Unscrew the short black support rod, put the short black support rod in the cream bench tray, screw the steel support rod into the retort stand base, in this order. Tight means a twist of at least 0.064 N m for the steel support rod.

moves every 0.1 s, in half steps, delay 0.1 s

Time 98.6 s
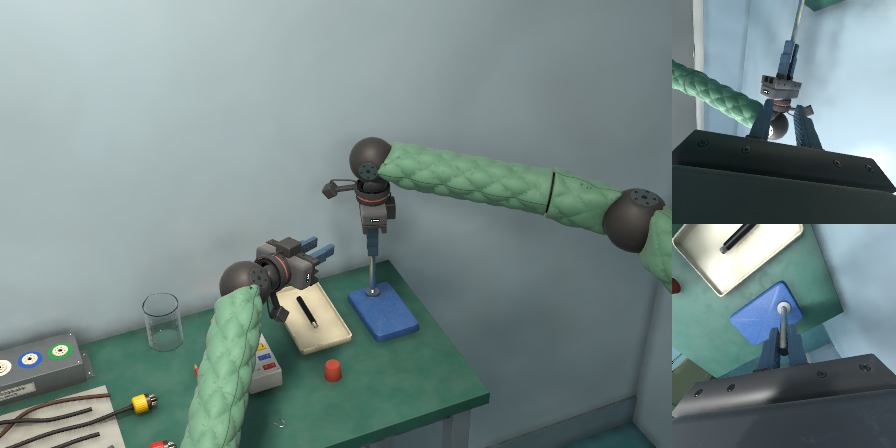C535 R512806661500600500495500600011e633763623 L488778630560519577421500561029e448804466

hold
hold
R504496498500500500500
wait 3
R504496498500500500510
R504496498500500500508
hold
hold
R504496498500486500500
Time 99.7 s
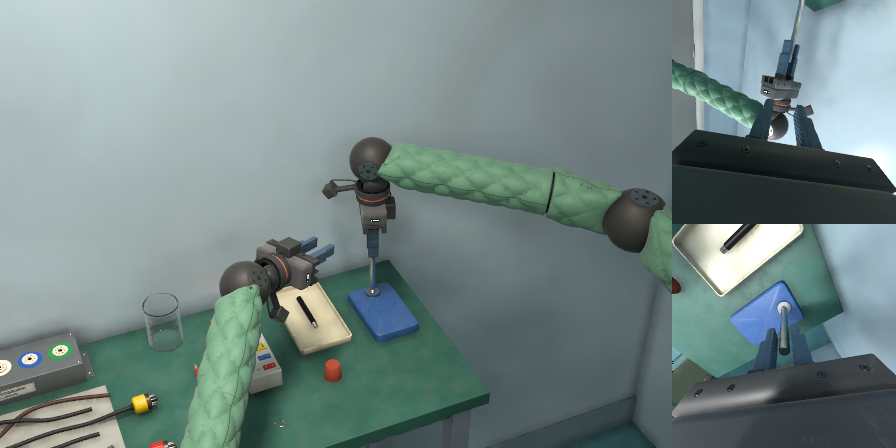C535 R512806661500600500495500600019e634763623 L488778630560519577421500561029e448804466

R501498498502450501500
R501498498502416501500
R503498500500398500500e477510488
R504496498500390500500
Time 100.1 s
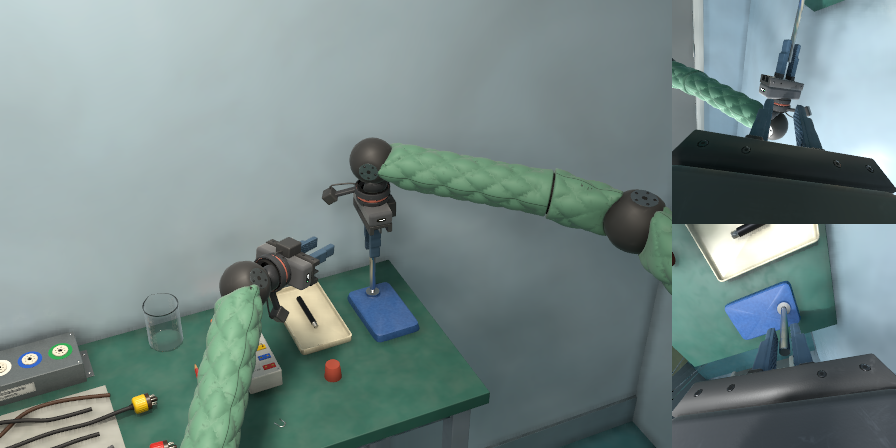C535 R512806661500600501464499593019e634764623 L488778630560519577421500561029e448804466

R504496498500390500500
R504496498500388500500e475512490
R503498500501388498500
R503498500501390498500e478506487
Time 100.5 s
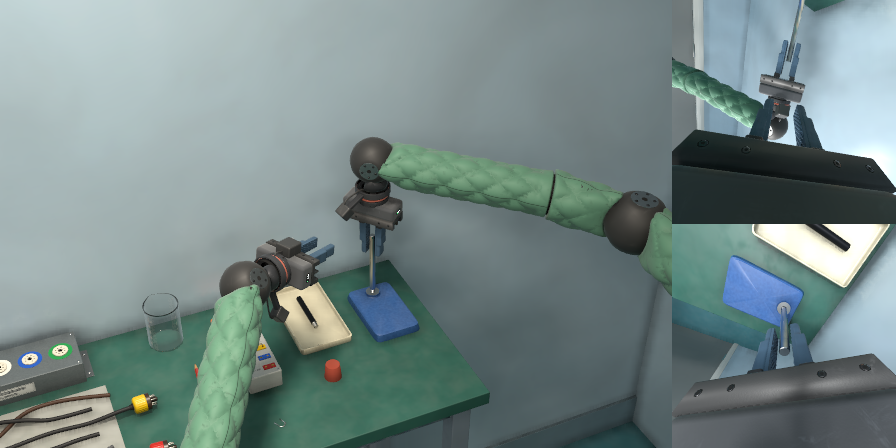C535 R512806661499600500408499539019e634765623 L488778630560519577421500561029e448804466

R502498497500388500500
R504496498500388500500
R504496498500388500500e474508489
R504498498501388498500
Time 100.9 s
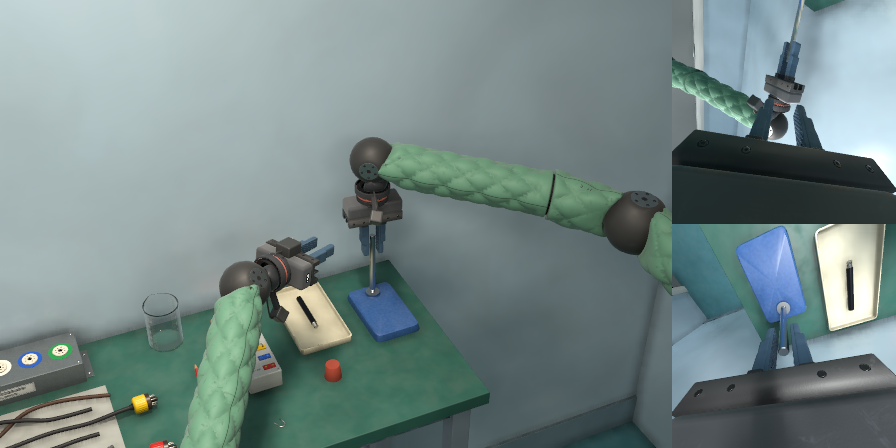C535 R512806661499600500407500463019e634765623 L488778630560519577421500561029e448803466

R503496500500388500500
R502496497500390500500e478510489
R504496498500390500500
R504496498501388498500
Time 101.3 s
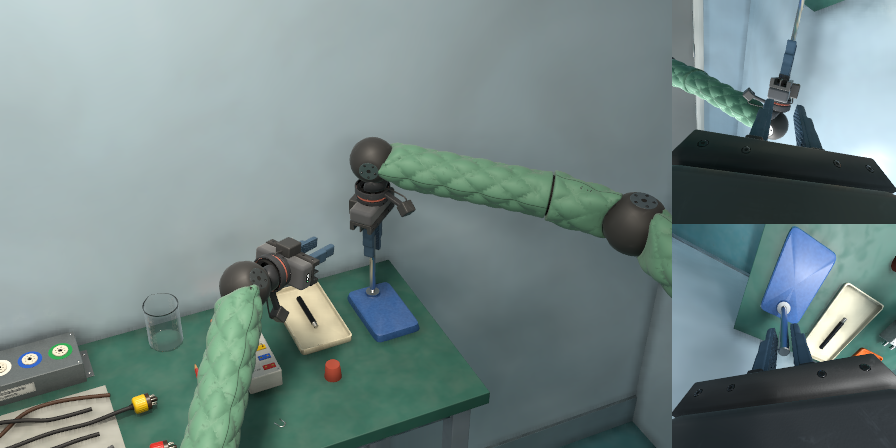C535 R512806661500600500462500407019e633765623 L488778630560519577421500561029e448804466

R503500500500390500500e475508487
R501496498500388500500
R503494500502388501500
R502496497502388501500e480512490
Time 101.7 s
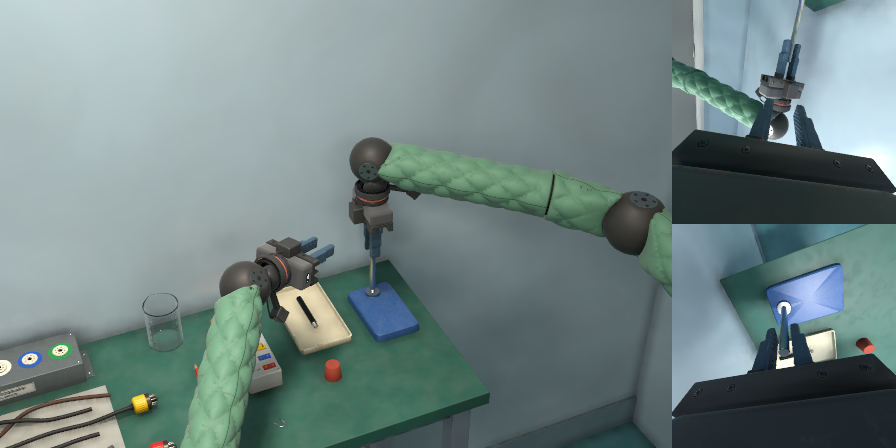C535 R512806661500600500540500409019e633765623 L488778630560519577421500561029e448804466

R504498498500390500500
R504496498501388498500e472506487
R504498498500390500500
R503496500500386500500e479508488
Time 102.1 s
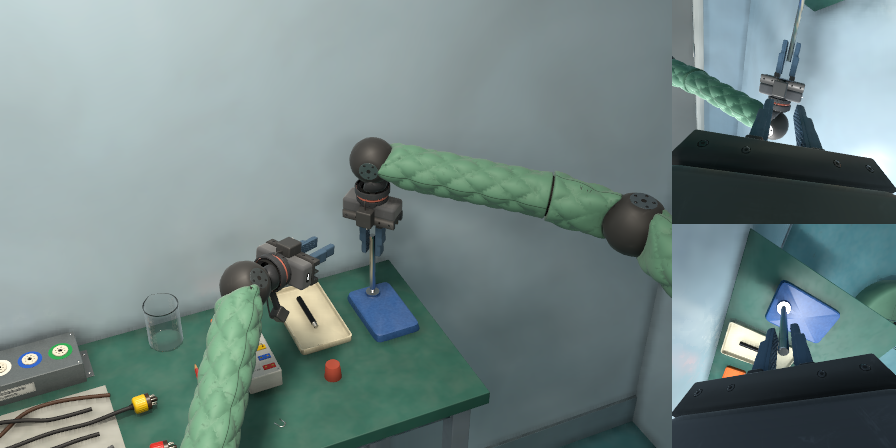C535 R512806661500600500594500465019e633766623 L488778630560519577421500561029e448804466

R503498500500388500500
R503496500502388501500e475506490
R504496498502390501500
R504494498500394500500
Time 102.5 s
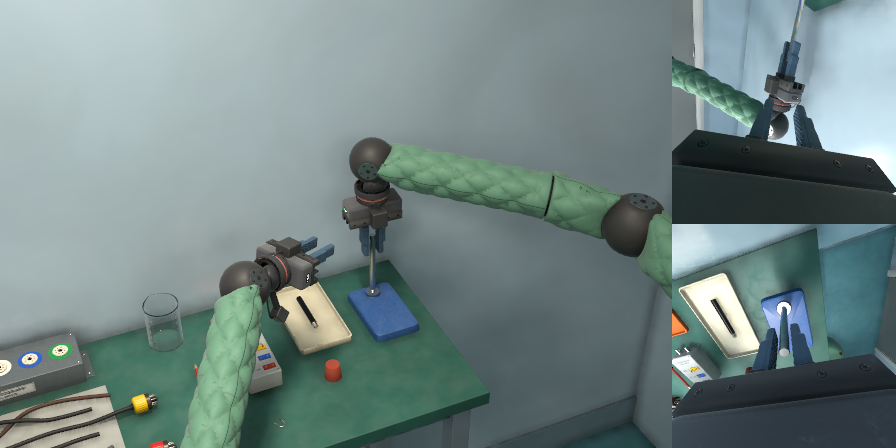C535 R512806661500600500591500543019e633766623 L488778630560519577421500561029e448804466

R502496497500432500500e477508488
R501498498500474500500
hold
R504496498500500500481
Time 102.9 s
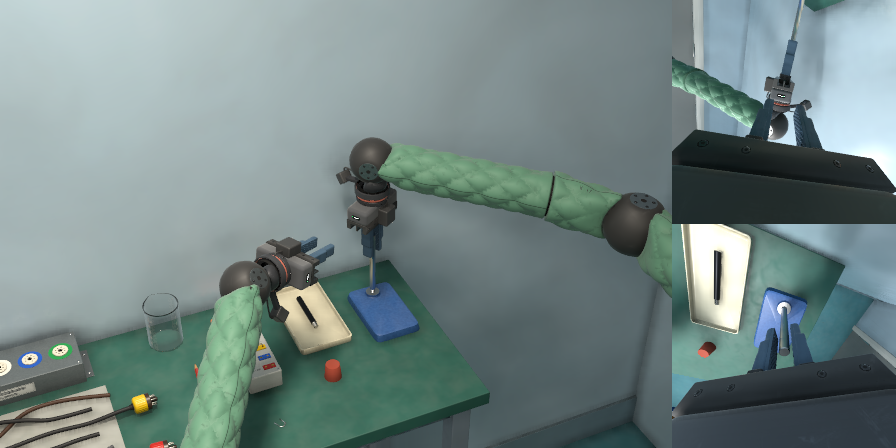C535 R512806661500600500558500581019e633765623 L488778630560519577421500561029e448804466

R504496498
hold
hold
R504498498500508500500
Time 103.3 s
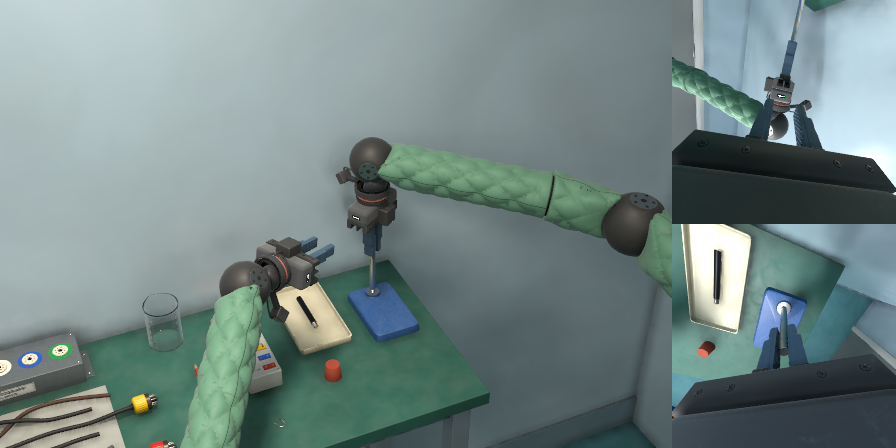C535 R512806661500600500558500581011e633765623 L488778630560519577421500561029e448804466

R504498498500544500500
R504498498500584500500e477506488
R504498498500606500500
R504498498500610500500
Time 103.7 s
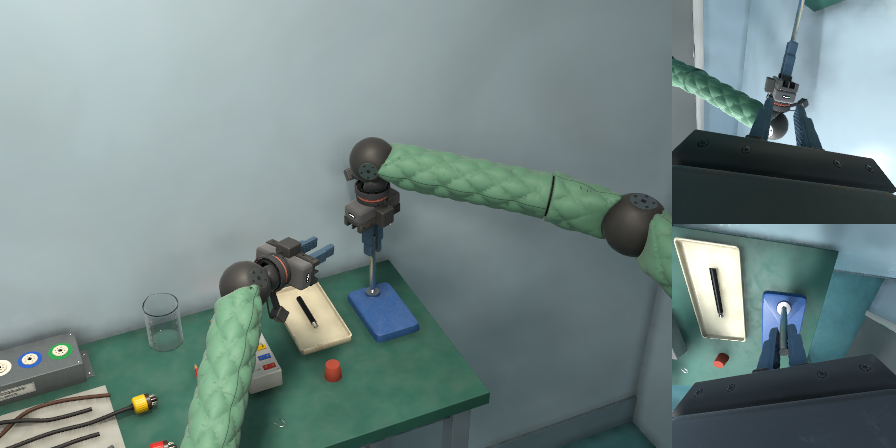C535 R512806661500600500580500560011e633765623 L488778630560519577421500561029e448804466

R504498498500612500500e477506488
R504498498500612500500
R504498498500612500500
R504498498500614500500e477506488
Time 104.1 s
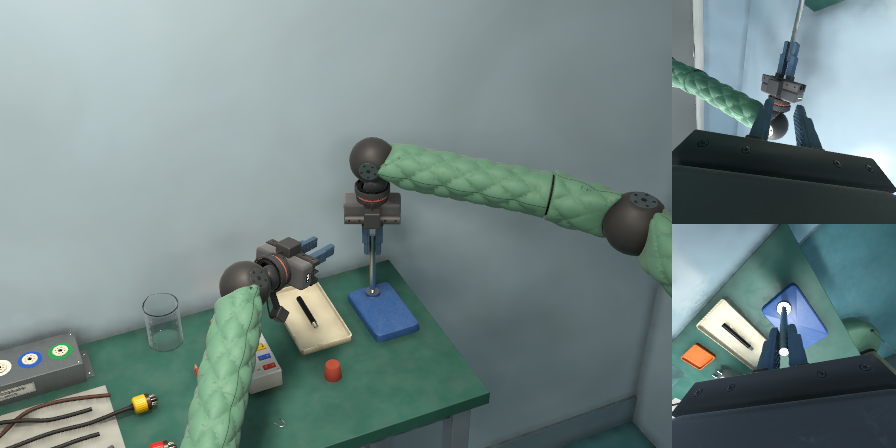C535 R512806661500600500599500485011e633765623 L488778630560519577421500561029e448804466

R504498498500612500500
R504498498500612500500
R504498498502610501500e480510490
R504498498502610501500
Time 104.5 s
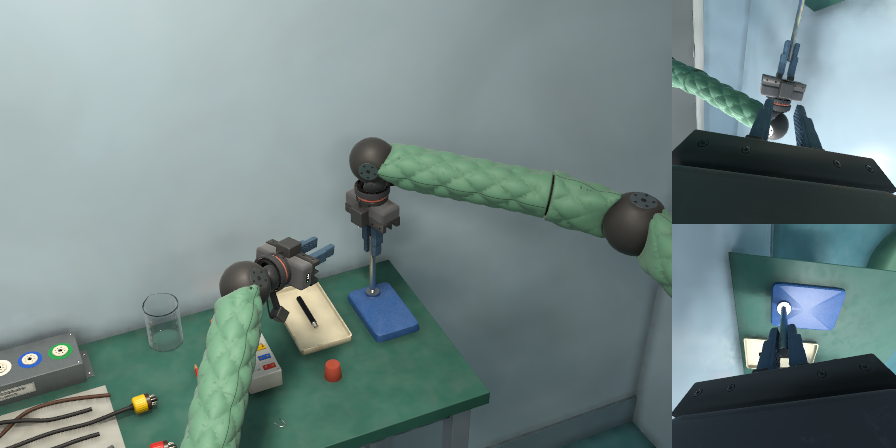C535 R512806661500600500558500418011e633765623 L488778630560519577421500561029e448804466

R504498498500612500500e479506488
R504498498499612502500
R504498498502612501500e475506490
R504498498502612501500
